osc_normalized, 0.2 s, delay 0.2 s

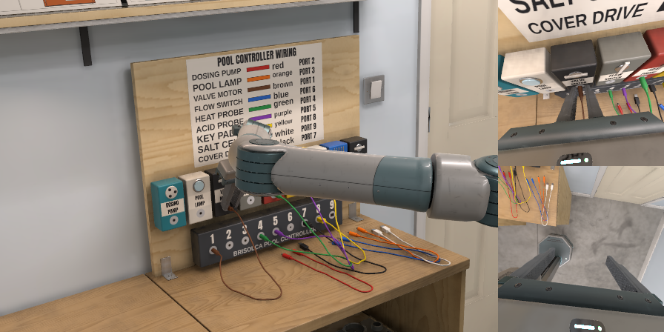R 426 -378 559, 0 0 -100, 0 -100 0, 128. L 815 379 186, 57 0 -82, 0 -100 0, 20. Base. Camera -645 1184 783, 82 -49 -29, -53 -85 -5

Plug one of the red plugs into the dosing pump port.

[-0.002, 0.000, 0.001, 0.000, 0.000, 0.000, -1.00, -0.159, -0.113, -0.126, -0.011, -0.064, -0.092, 0.68, 0.000, 0.000, 0.000]
